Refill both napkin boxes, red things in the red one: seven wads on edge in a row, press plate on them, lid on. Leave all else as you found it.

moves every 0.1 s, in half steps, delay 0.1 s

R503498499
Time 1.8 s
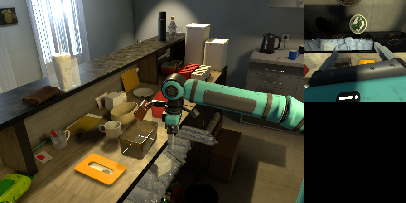C525 R519643457500600500474500404110

R511494512501502503500
R526490537502506504500
R544482567503512507500
R559476591503516509500
R569472608504518512500
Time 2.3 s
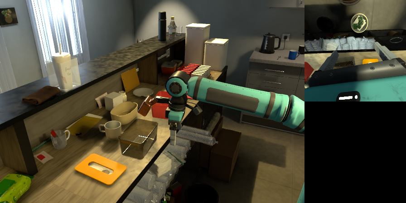C525 R524641464498600501470500405110

R575470614505518513500
R576470615507518512500
R575470617507520512500
R574470619508520510500
R574470619508520510500
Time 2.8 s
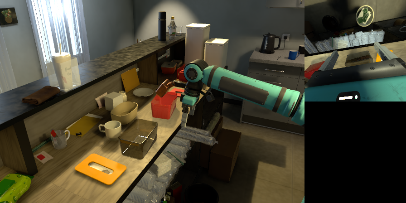C525 R539635488489599504457499410110

R575470617509518511500
R575470617509518511500
R576470615509520511500
R577470618508520510500
R577470618508520510500
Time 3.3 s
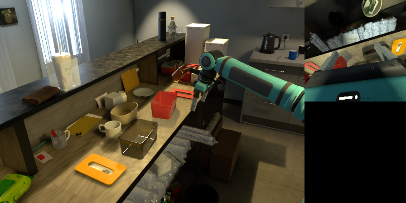C525 R554629513481598512445499417110

R576470620509518508500
R575470617510520510500
R575470617510520510500
R577470618510520510500
R576470620512520508500
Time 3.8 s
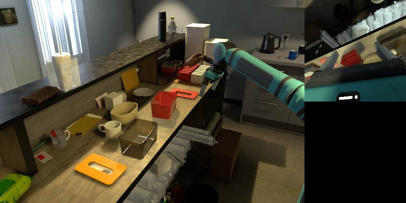C525 R570623538476595520433499425110

R577470618512520508500
R575468617512520508500
R577468618512518508500
R577468618512518508500
R578470616512520508500
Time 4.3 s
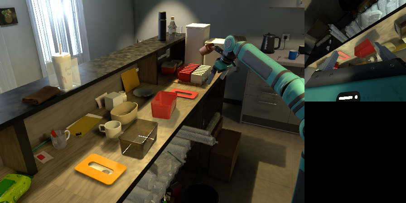C525 R586617563474592530424499435110

R578470616513520506500
R576470615513520506500
R573470613513518506500
R564474597511516505500
R551478574508512503500
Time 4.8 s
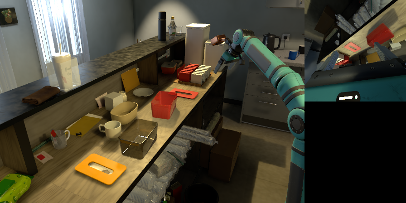C525 R601611588474587541415499447110

R533486544506508502500
hold
R507494505
hold
hold
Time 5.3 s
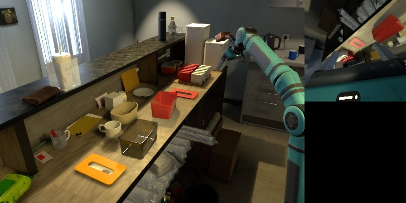C525 R607610597475586545413500451110

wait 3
R502494494
hold
hold
R503496495
hold
hold
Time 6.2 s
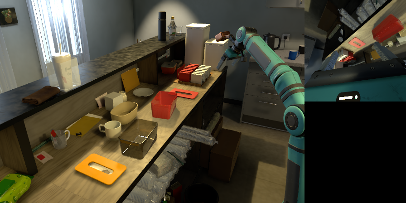C525 R607609596475586545413500451110

R493512495497510498500
R482528495492518497500
R467548495487530494500
R460560492483536493500
R457570492480542494500
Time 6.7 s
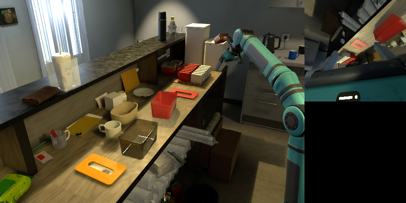C525 R604613596480588544409500458110

R455572491480542494500
R454572490479542495500
R452572489478542497492
R452572489477544499500
R450570488477544499500
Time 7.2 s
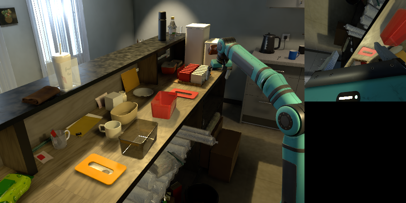C525 R594629595495594534401499488102

R450572488478544500500
R447570488477542501500
R449570489478542504500
R449572489478542504500
R447572488478542507500
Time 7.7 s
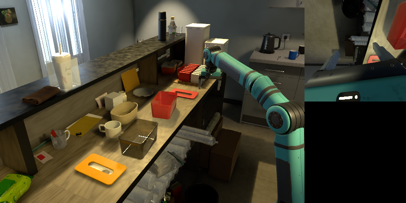C525 R583645593503598517402500520102

R447570488480542508500
R449562489482540509500
R456554489484534509500
R471534492489522505500
R489516495
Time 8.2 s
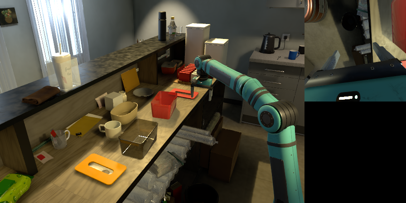C525 R572660591501600502413500549102

hold
R501498498
hold
hold
hold
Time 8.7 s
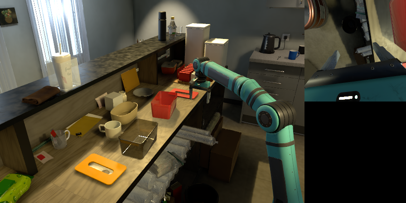C525 R570662591500600500415500553102

B500498500
B500494500
B500487501
B500479502
B500471503
B500464503
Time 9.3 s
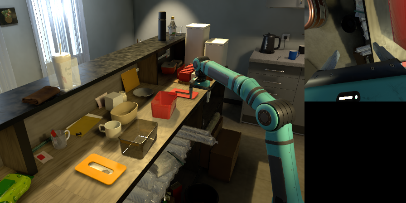C525 R571662595500600500415500552102

B499458503
B499452504
B499446504
B500441505
R501498498500502500500 B500436505
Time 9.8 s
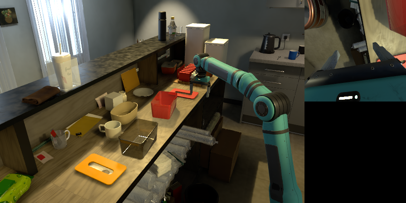C525 R575662615500600500414500551102

B500432505
B499429505
B499426506
B500424507
B500423506
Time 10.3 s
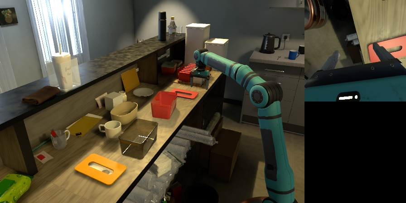C525 R580662647500600500414500550102

B500423506
B499423506
B499424506
B499426506
B500428506
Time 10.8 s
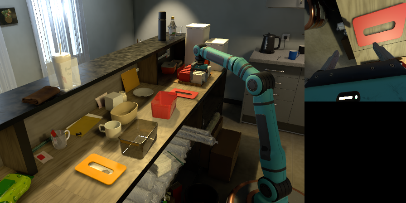C525 R585662683500600500413500548102

B500431506
B500435505
R502496497 B500440505
B500445504
B499450504
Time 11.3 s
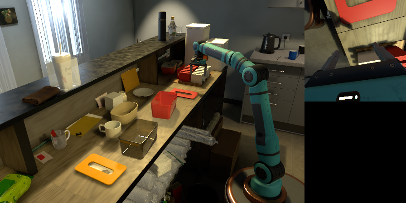C525 R589662715500600500412500547102

B499456503
B500463503
B500470502
B500477502
B500484501
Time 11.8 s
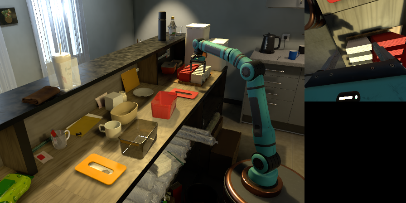C525 R591662735500600500411500546102

B500492501
hold
hold
hold
hold
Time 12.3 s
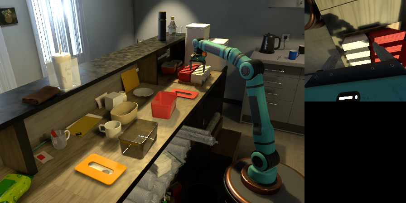C525 R591662738500600500411500545102

hold
hold
hold
R501516498
R501536498502502501500
R501548498
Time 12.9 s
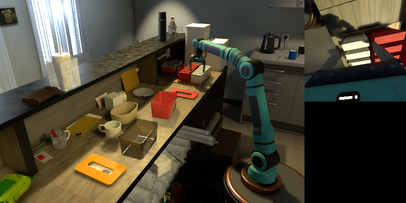C525 R591663738500600500411500545102

R501546498
R501538498
R501530498
R501518498
R502506497
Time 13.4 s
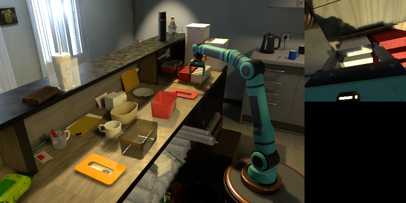C525 R591673739500600500411500546102

R502500497
R502498497500500500483
hold
hold
hold
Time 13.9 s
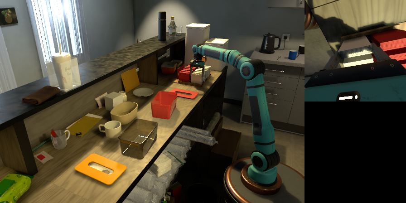C525 R591674738500600500411500546088

hold
hold
R501468498500500500497
R501436498
R501394496
R498374492
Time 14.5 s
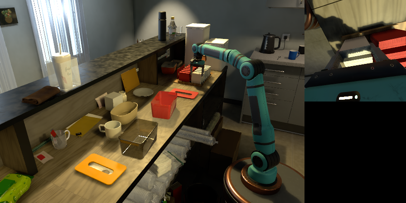C525 R591670739500600500411500546084

R491380474
R480400452
R462436421500500500497
R449462394500500500509
R441484377
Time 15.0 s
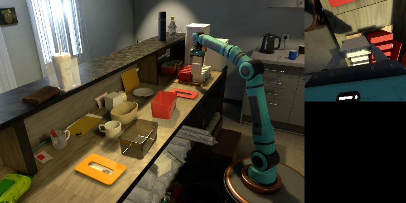C525 R588648732500600500411500546083

R438492371500498500497
R438496371499498502509
R437498369
R437498369499498502497
R438496368
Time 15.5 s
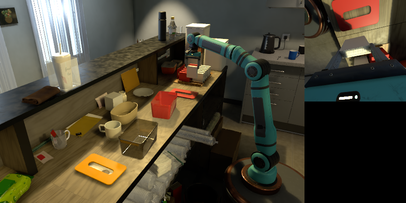C525 R575646706500600500411500546083

R437496369
R438496371
R437498369
R437496369
R437498369500498500500
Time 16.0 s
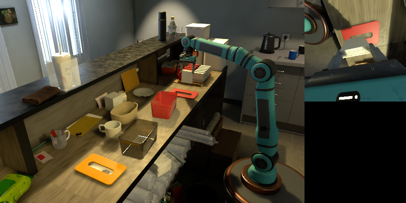C525 R561646679500600501411500545080

R438496371
R438496371
R437498369
R437498369499498502500
R437498369
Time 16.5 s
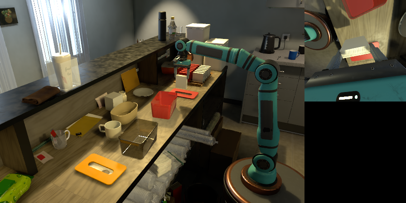C525 R548646651500600501410500544080

R437496369
R437496369
R437496369497498501500
R437496369
R437498369
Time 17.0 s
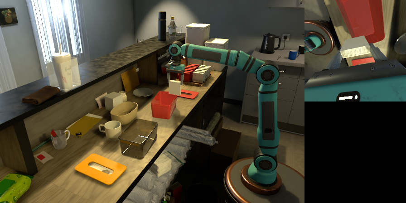C525 R534646624500600501410500543080

R436498371
R436498371
R436496371499498502500
R436498371
R436498371
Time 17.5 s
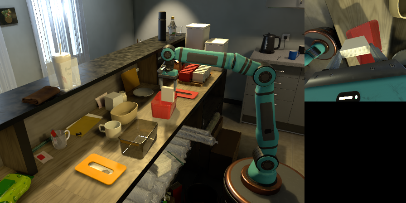C525 R521646597500600500410500543080

R436498371
R436498371500498500500
R437498372
R437498372
R437498372
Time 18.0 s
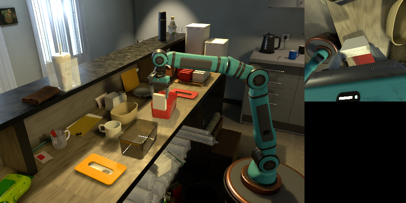C525 R507646569500600501409500542080

R437498372497498501500
R437498372
R437498372
R437498372
R439498373
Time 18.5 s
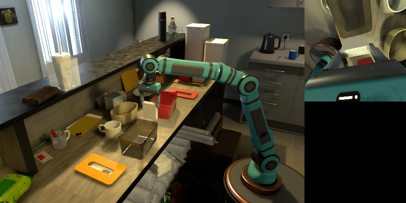C525 R493646542500600501409500541080

R439498373499498502500
R439498373
R439498376
R442498383
R454498405
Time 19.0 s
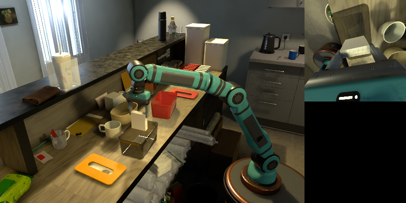C525 R479646514500600501408499540080

R467498429498498499500
R483496461
hold
hold
hold
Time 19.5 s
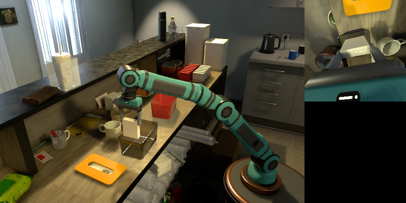C525 R472647500500600500408500539080

hold
hold
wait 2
R503496507
hold
hold
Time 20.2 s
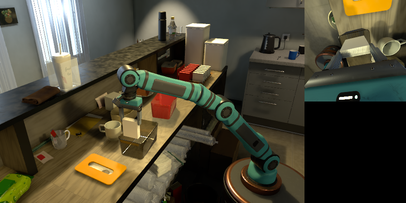C525 R472647500500600500408500539080

hold
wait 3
R505520496500502500500
R507546490499504502500
R508576491
R508588496
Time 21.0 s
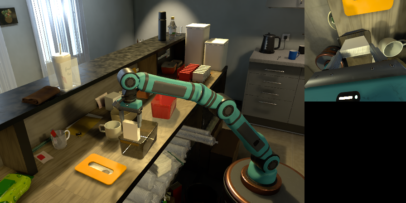C525 R472651499500600500408500540080

R504588501
R502578501
R501562498
R499550497
R501542496
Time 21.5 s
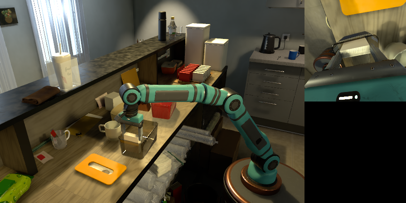C525 R472669498500600500409500541080

R499534497
R501520498
R502506501500500500517
hold
R502498501
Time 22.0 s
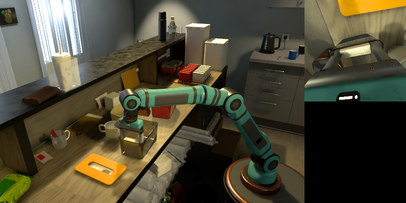C525 R472675498500600500409500541097

hold
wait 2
R503468502
R504442505
R510424514
R517432531
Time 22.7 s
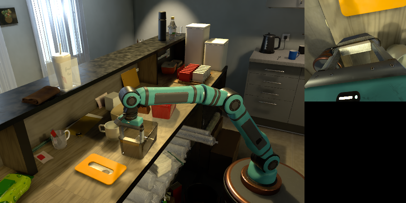C525 R472669498500600500409500541097

R531454560
R545474589500502500505
R557488612
R563494623
R565496625
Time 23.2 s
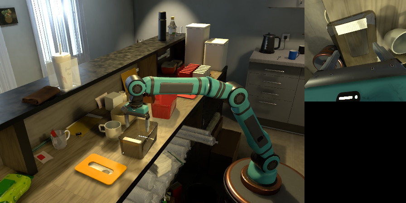C525 R480662513500600500409500541102

R567496626
R564496626
R564498626
R564498626
R565498627
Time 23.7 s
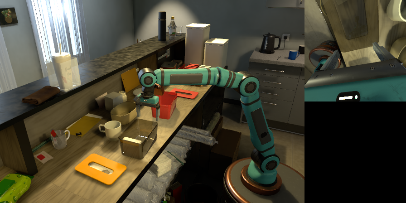C525 R493662540500600499409500541102

R565496627502502501500
R565496627
R565496627
R564496626501502498500
R564496626
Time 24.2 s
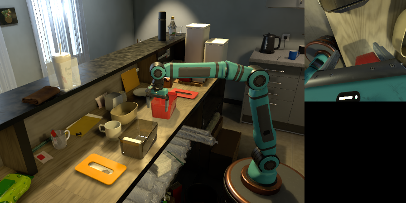C525 R506662567499600500409500542102

R565496625
R565498625
R567498626
R564498626
R564496626
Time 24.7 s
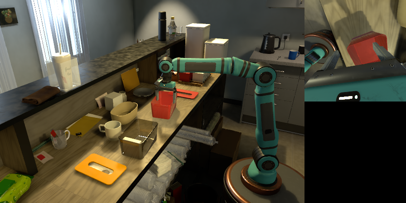C525 R519662593500600499410500543102

R565498625
R565496625502502501500
R565498625
R564498626
R564498626
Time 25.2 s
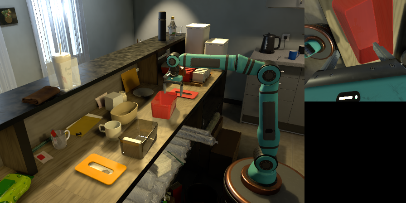C525 R533662620500600499410500544102

R562496625
R563496623
R563498623501502498500
R565498625
R564498626
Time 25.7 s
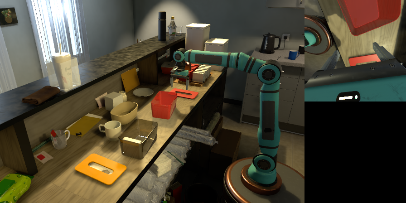C525 R546662647500600499410500544102

R562498625
R562498625
R562496625
R562496625503502499500
R563498623
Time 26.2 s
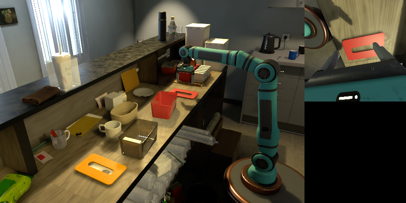C525 R559662674500600499410500544102

R563498623
R563498623
R562496625
R563498623
R563496623
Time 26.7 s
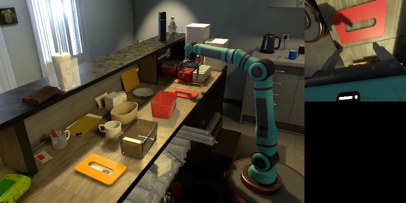C525 R572662700500600500411500545102

R563498623
R563496623
R563498623502502501500
R564498622
R563498621
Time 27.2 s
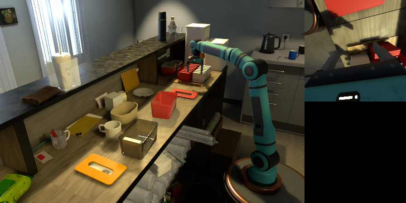C525 R585662727499600500411500545102

R560498614
R548498593501502498500
R537496566
R521496536
hold
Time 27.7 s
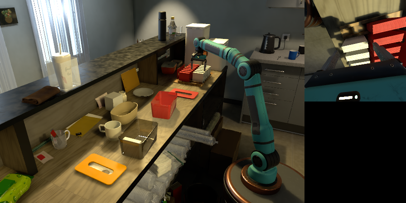C525 R595662748500600500411500546102

hold
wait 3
R501496496
R500496493
hold
hold
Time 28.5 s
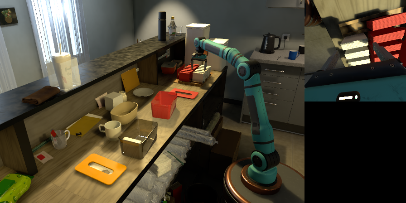C525 R596662749500600500411500547102

hold
R502516494
R503534492
R503546492
R502546494
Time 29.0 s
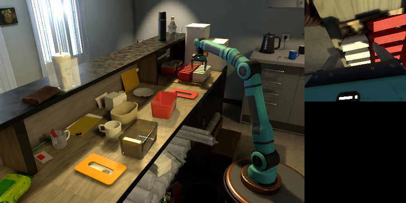C525 R596665748500600500411500547102

R502538497
R502532497
R502518497
hold
hold
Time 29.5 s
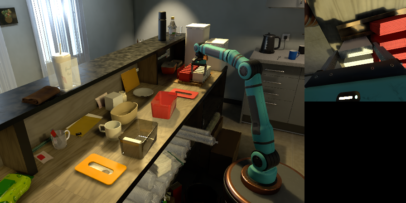C525 R596673748500600500411500547102

R501498498500500500483
hold
hold
hold
hold
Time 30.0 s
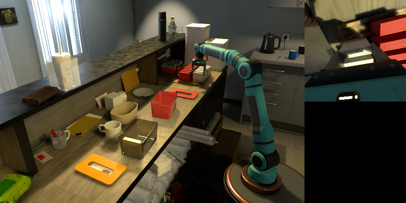C525 R596673748500600500411500547087

R501498498500500500497
hold
hold
hold
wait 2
R501468498500500500497
